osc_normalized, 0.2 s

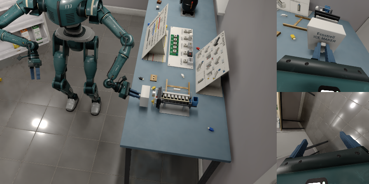R 474 -98 111, 68 20 -71, -44 -66 -61, 106. L 472 587 88, -1 94 -35, 100 2 1, 15. Base. Camera 1523 666 1371, -64 -5 -76, -14 99 6

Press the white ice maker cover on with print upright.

[0.000, 0.000, 0.000, 0.000, 0.000, 0.000, -0.93, 0.000, 0.004, 0.002, 0.000, 0.000, 0.000, 0.99, 0.000, 0.000, 0.000]
